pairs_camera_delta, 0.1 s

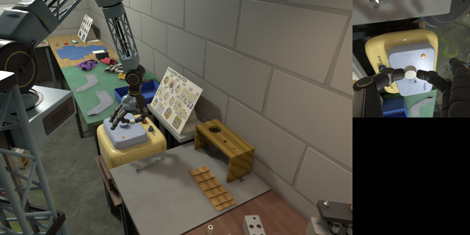R -233 23 1359, -16 79 59, -94 7 -35, 25, tips 0 -27 158, 30 102 173, 0 22 160, -30 101 173. Camera 878, 0 -85 -52

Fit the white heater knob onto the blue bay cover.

position x=-40 y=-30 z=+38 rotation rx=+0.1 ry=+0.0 rz=+0.0 grip=-15 thumb thumb_x=+0 thumb_y=+3 thumb_z=-1 index index_x=+0 index_y=+0 index_z=+0 middle middle_x=+0 middle_y=-4 middle_z=-1 ring ring_x=+0 ring_y=+0 ring_z=+0
